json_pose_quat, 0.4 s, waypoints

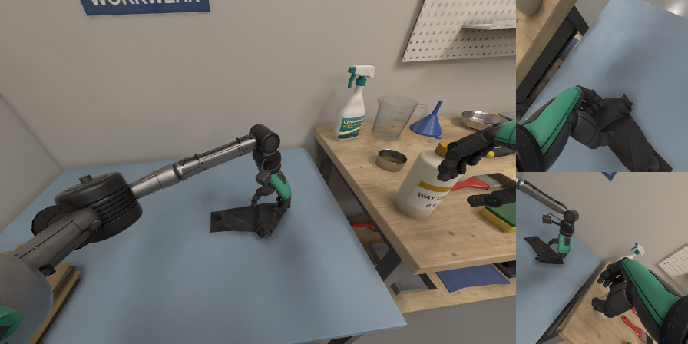R 411 -214 1112, 21 15 -97, 79 55 26, 30, tips 15 24 124, 21 69 125, 4 69 125, -13 70 122, -28 72 109. L 508 104 870, -8 45 -89, -14 88 46, 54, tips 15 -13 124, 21 -82 125, 4 -83 125, -13 -82 122, -27 -84 110. Base. Head 14 33. Camera 137 21 1317, 75 20 -63, 24 -97 -3
{"right": {"position": [0.411, -0.214, 1.112], "rotation": [0.061, 0.459, 0.879, 0.117], "gripper": 0.030, "thumb": [0.015, 0.024, 0.124], "index": [0.021, 0.069, 0.125], "middle": [0.004, 0.069, 0.125], "ring": [-0.013, 0.070, 0.122], "little": [-0.028, 0.072, 0.109]}, "left": {"position": [0.508, 0.104, 0.870], "rotation": [0.022, 0.078, -0.968, -0.236], "gripper": 0.054, "thumb": [0.015, -0.013, 0.124], "index": [0.021, -0.082, 0.125], "middle": [0.004, -0.083, 0.125], "ring": [-0.013, -0.082, 0.122], "little": [-0.027, -0.084, 0.110]}, "base": [0.000, 0.000, 0.000], "head": [0.244, 0.574]}

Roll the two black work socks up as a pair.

{"right": {"position": [0.411, -0.213, 1.112], "middle": [0.004, 0.070, 0.125], "little": [-0.027, 0.073, 0.109]}, "left": {"position": [0.511, 0.102, 0.839], "rotation": [0.025, 0.084, -0.966, -0.242], "gripper": 0.053, "thumb": [0.015, -0.012, 0.124], "index": [0.021, -0.080, 0.125], "middle": [0.004, -0.081, 0.125], "little": [-0.027, -0.084, 0.109]}}
